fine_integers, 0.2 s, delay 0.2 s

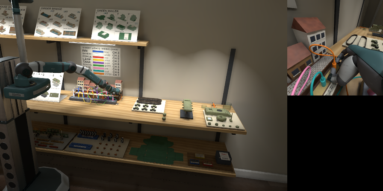R 551 652 49, -11 61 -79, 98 21 2, 10, tips 18 29 107, 18 65 107, 7 43 74. Base. Camera 1104 -1371 822, -13 93 -35, 99 15 4
55060,65232,4937,-16166,-20101,-5820,1014,1753,2892,10670,1751,6505,10742,667,4307,7391,0,0,0

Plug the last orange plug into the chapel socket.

55008,65327,5189,-16165,-20103,-5800,124,1753,3389,10669,1874,5609,10835,666,4313,7409,-7,1,-2
